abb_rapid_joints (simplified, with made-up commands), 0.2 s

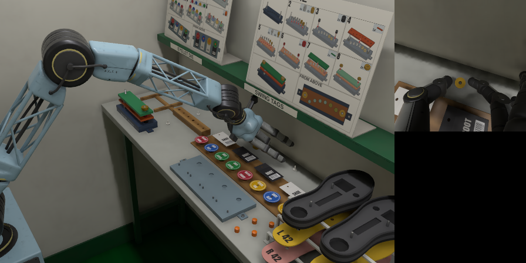R joints 16 32 1 88 37 28 34, 931 -150 39, 63 13 -77, 21 -98 0, 35, tips 0 -30 176, 30 124 157, 0 28 178, -30 124 157. Torso joints 258. Base. Camera 68 -1015 783, 50 70 -51, 81 -58 -1
MoveAbsJ [15.7,32.1,1.0,88.3,37.4,27.9,34.1], v10, fine, tool0;
g_MoveTo 34.8;
Set_thumb [0.0,-30.1,175.9];
Set_index [30.3,124.4,156.7];
Set_middle [0.0,28.0,178.3];
Set_ring [-30.3,124.5,156.9];
Set_torso [257.5];
Set_base [0.0,0.0,0.0];

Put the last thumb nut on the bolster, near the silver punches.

MoveAbsJ [16.1,32.5,1.3,88.5,37.7,27.4,33.5], v10, fine, tool0;
g_MoveTo 35.3;
Set_thumb [0.0,-29.9,175.9];
Set_index [30.3,123.9,157.2];
Set_middle [0.0,28.7,178.3];
Set_ring [-30.3,124.5,157.5];
